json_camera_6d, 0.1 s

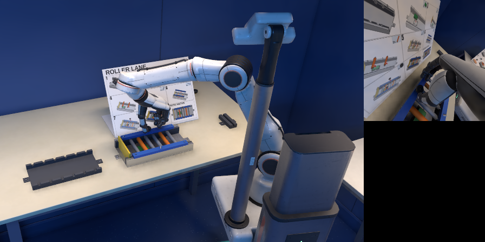R -131 19 1746, -7 83 55, 75 -31 58, 49, tips 14 29 177, 33 100 178, 9 99 177, -14 57 94, -31 55 85. Base. Camera 1054, 7 -83 -55
{"arm": {"position": [-0.131, 0.019, 1.746], "rotation": [-0.653, -0.456, 0.604, 0.753, -0.313, 0.579], "gripper": 0.049, "thumb": [0.014, 0.029, 0.177], "index": [0.033, 0.100, 0.178], "middle": [0.009, 0.099, 0.177], "ring": [-0.014, 0.057, 0.094], "little": [-0.031, 0.055, 0.085]}, "base": [0.000, 0.000, 0.000]}

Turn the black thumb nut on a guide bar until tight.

{"arm": {"position": [-0.132, 0.009, 1.760], "rotation": [-0.651, -0.460, 0.604, 0.756, -0.314, 0.575], "gripper": 0.044, "thumb": [0.022, 0.035, 0.176], "index": [0.033, 0.100, 0.178], "middle": [0.009, 0.099, 0.177], "ring": [-0.014, 0.057, 0.093], "little": [-0.030, 0.056, 0.085]}, "base": [0.000, 0.000, 0.000]}
